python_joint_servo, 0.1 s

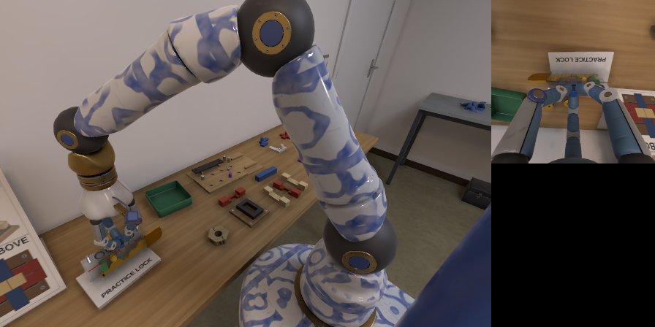R joints -30 26 14 99 -7 56 -27, 412 299 100, -1 0 -100, 30 96 -1, 7, tips 0 -10 146, 10 6 146, -10 6 146. Torso joints 516. Base. Camera -22 335 529, 63 -56 -54, -64 -77 5
arm.servo_j([-0.516, 0.452, 0.239, 1.734, -0.119, 0.980, -0.471])
arm.gripper.move(0.007)
arm.move_thumb(0.000, -0.010, 0.146)
arm.move_index(0.010, 0.006, 0.146)
arm.move_middle(-0.010, 0.006, 0.146)
torso.move(0.516)
base.move(0.000, 0.000, 0.000)

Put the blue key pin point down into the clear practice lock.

arm.gripper.move(0.008)
arm.move_thumb(0.000, -0.011, 0.147)
arm.move_index(0.012, 0.006, 0.147)
arm.move_middle(-0.011, 0.007, 0.146)
